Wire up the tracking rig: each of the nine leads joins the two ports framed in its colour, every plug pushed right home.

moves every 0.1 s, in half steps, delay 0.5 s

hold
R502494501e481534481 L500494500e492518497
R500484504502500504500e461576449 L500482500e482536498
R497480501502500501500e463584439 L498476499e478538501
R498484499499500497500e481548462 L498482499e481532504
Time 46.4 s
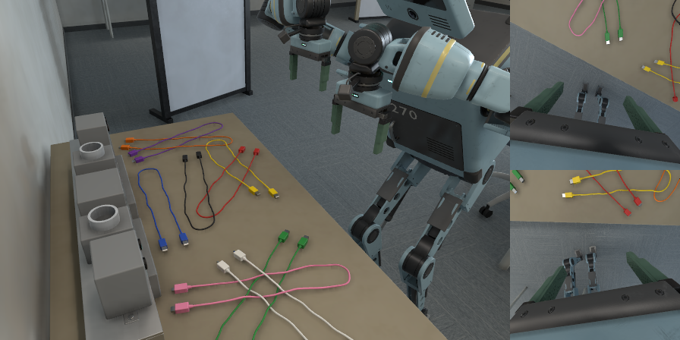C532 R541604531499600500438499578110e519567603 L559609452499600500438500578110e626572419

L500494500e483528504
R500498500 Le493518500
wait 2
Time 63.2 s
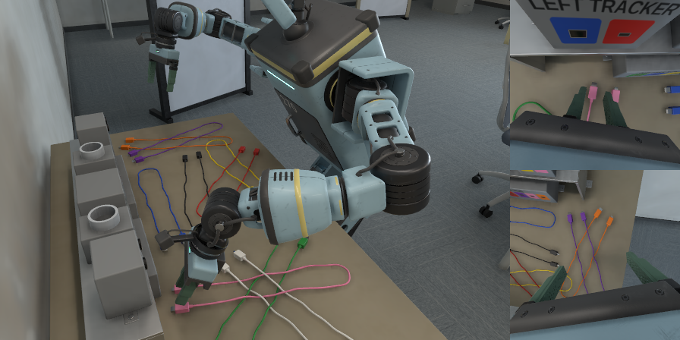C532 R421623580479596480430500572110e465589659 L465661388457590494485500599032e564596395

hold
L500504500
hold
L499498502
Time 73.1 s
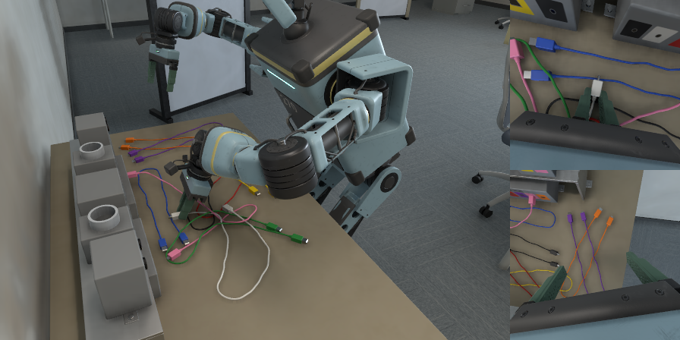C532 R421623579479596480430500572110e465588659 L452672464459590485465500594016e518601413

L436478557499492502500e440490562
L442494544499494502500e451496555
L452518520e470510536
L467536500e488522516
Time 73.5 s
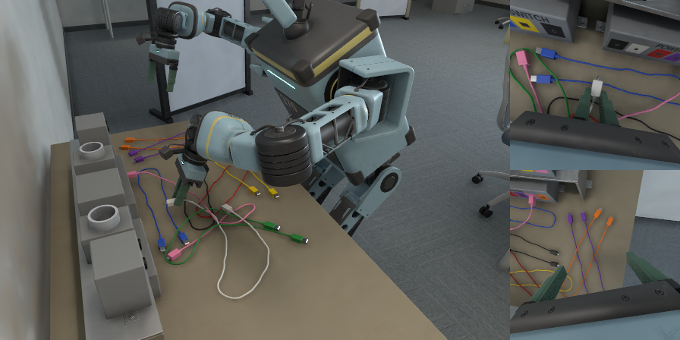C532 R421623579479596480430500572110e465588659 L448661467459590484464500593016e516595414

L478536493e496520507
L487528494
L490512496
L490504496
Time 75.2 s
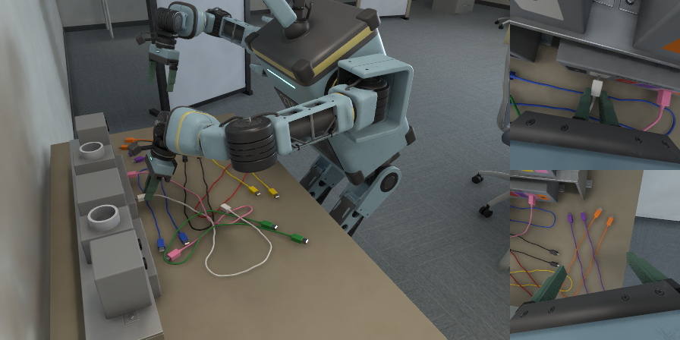C532 R421623579479596480430500572110e465588659 L427665475460590482459501591016e500598431

L478500491
L489500495
L500500500e504494493
L502500501e503494495
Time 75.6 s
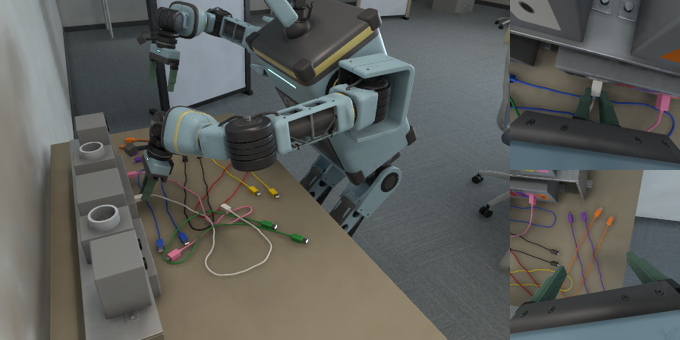C532 R422623580479596480430500572110e465588659 L425664474461590482459501591016e500599432

Le501498498
hold
hold
R493516481497500501460 L500500500500500500516
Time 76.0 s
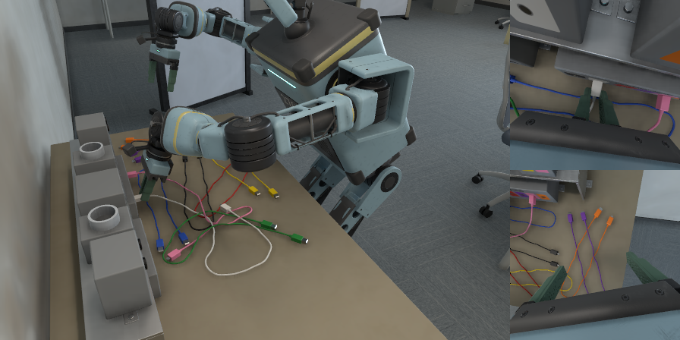C532 R422623579479596480430500572110e465588659 L425664474461590482459501591016e500599432

R483534459496502502460 L503498502
R474556432497504505460 L515484507
R467570410495506508460 L529468506
R464580399492506509460 L546458498500502500500
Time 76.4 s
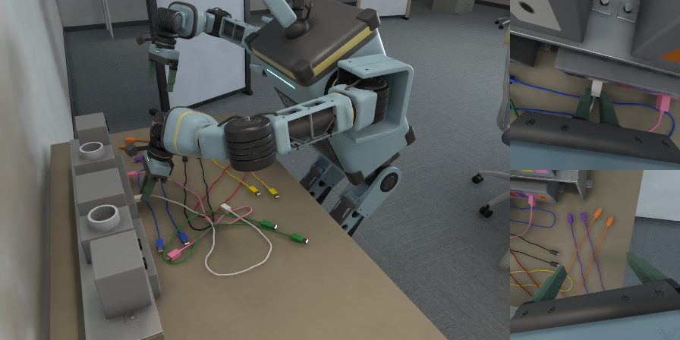C532 R421623580479596480430500572110e465588659 L425664474460590481459501591016e500598431

R462582398492506509473e439514424 L558456482501506498500
R465580402493506507500 L572456453502510494500e561464432
R467570410493506507500 L585458426503512492500e583466420
R471562425493504507500 L589454412502514494500e606466413
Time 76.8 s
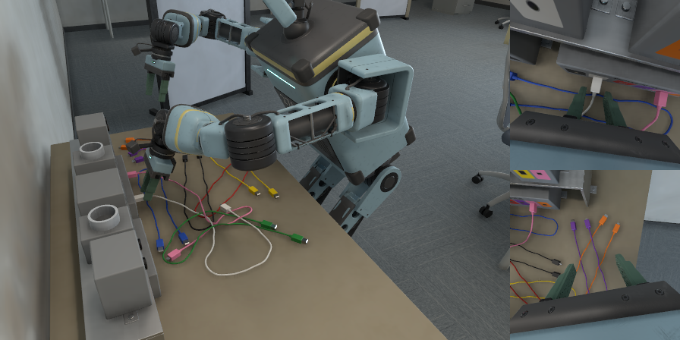C532 R417632569476595478432500573066e460588654 L427662475460590481459501591032e500598431

R481556448495504504500e475530449 L592460409503516492500
R487538468 L590454410502516494500
R495534485499500502500 L591462411503514492500e629490442
R497512493e499506494 L590454410503514492500e635484455
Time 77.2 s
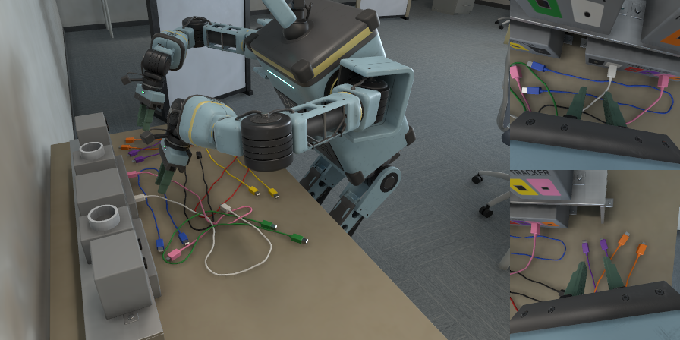C532 R409649548470592474435500576032e447591638 L441652468461591484464501593032e508592421

R500506500 L591456408503516492500e636496468
L591458408503516492500e633504480
L588460413500514493500e621508491
L577464423500512493500e603512498
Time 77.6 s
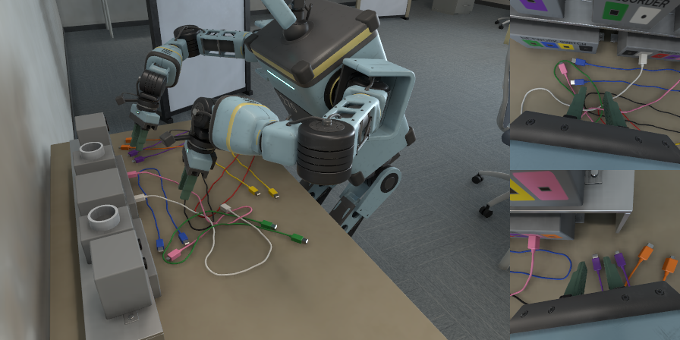C532 R405660538467590473437501578032e441597627 L460643449463592490475501597032e533587404

L564470436502510494500e579508505
L543478454500508496500e554510504
L527488472e533506504
L513496487499502497500
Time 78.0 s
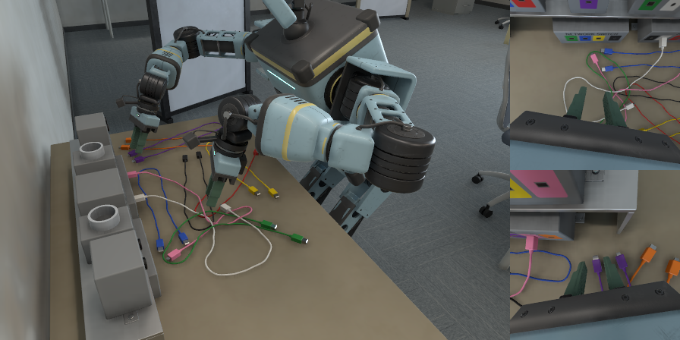C532 R405661537466590472437500577032e441598626 L480634430467594496486500599032e562586396

hold
hold
hold
R505516503500502500500
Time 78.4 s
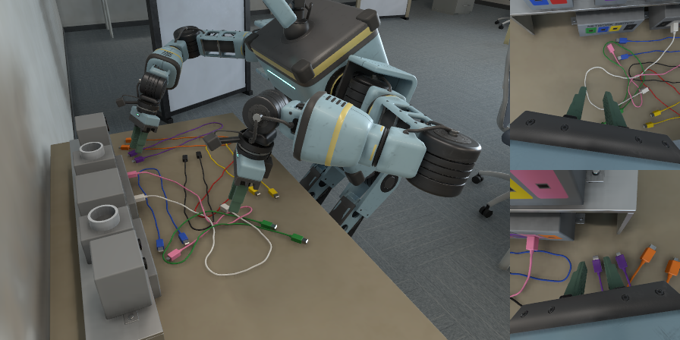C532 R405661537466590472437500577032e441598626 L491628419470595498493500600032e580588396

R508530505
R508538505
R507534504502502501500
R503528502
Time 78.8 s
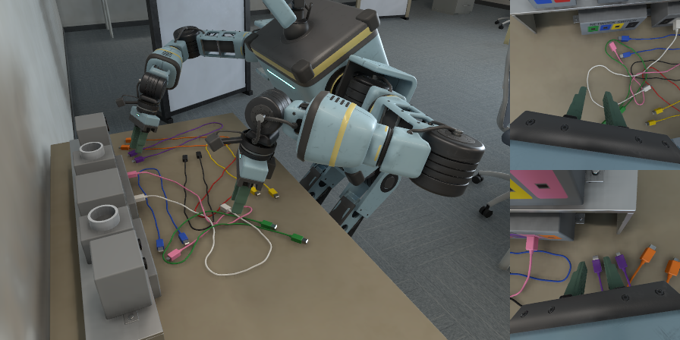C532 R405661537466590472437500577032e441598626 L493628417471596498494500600032e581588396

R502522501500500500476
hold
hold
hold
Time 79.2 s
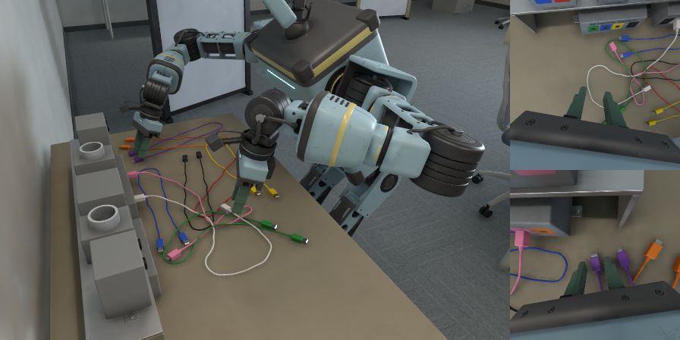C532 R406667538466590473438500578032e441600627 L493628417471596498494500600032e581588396

R500496500
R501478498
R504458493e498478499
R513446475500504500500e491474480
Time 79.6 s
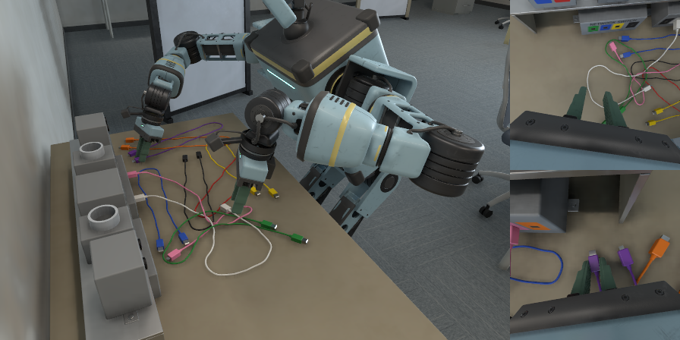C532 R407671538466590473438500578017e441603626 L493628417471596498494500600032e581588396

R525448452500510500500e483478459
R541456420500516500500e474484425
R553466396500520500500e471488392
R560472386500520500500e476492376
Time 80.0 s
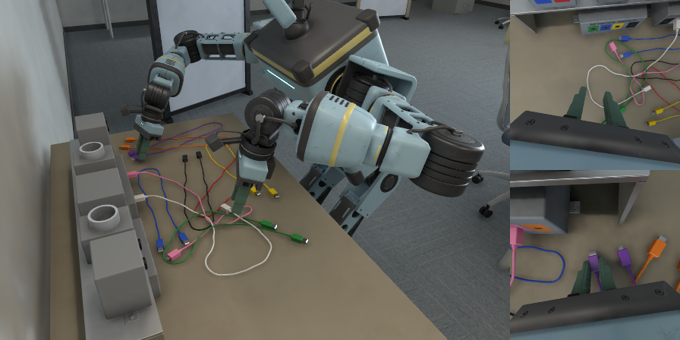C532 R407669538466590473438500578016e441602627 L493628417471596498494500600032e581588396

R559474388500520500500e486490373
R545486403498518499500e496496386
R528504421498514499500e504506408
R503530450
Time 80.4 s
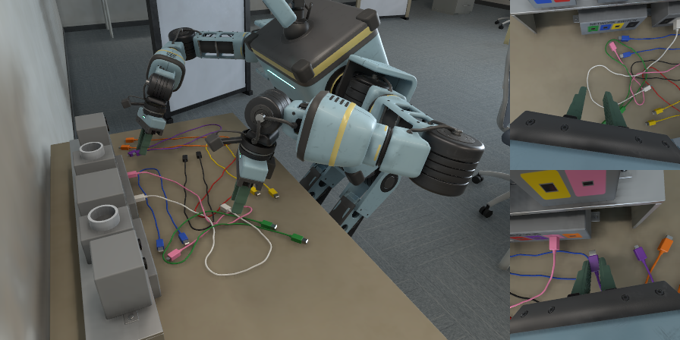C532 R413657525463590476445500584016e438597618 L493628417471596498494500600032e581588396

R484548473500502500500
R480548490
R487534494
R489518495
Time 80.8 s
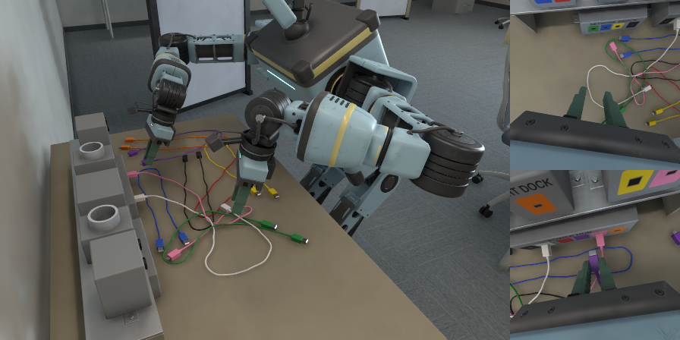C532 R424653503460590482458500591016e434596592 L493628417471596498493500600032e581588396

R490506496
R494500498
hold
hold
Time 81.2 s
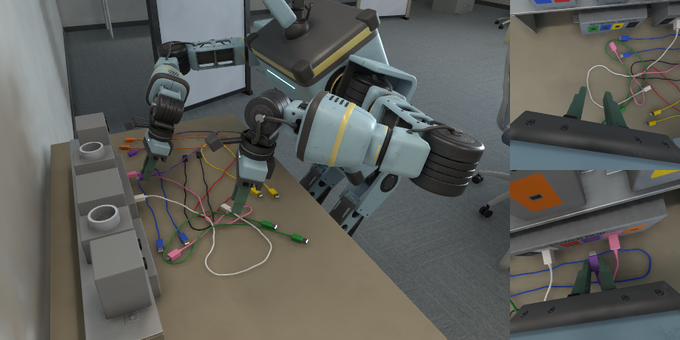C532 R422662498460590482460500591016e435601583 L493628417471596498494500600032e581588396

hold
R490498496
R480498494
R478498493
